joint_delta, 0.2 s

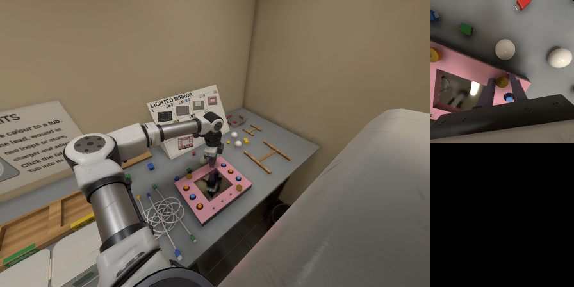R joints -8 103 98 102 79 80 -129, 621 -340 49, 1 0 -100, 60 -80 1, 32. Torso joints 574. Base. Head -38 40. Camera 237 -52 574, 60 -47 -65, -62 -79 0

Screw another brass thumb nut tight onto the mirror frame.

R502507507499494494296485 B500500500
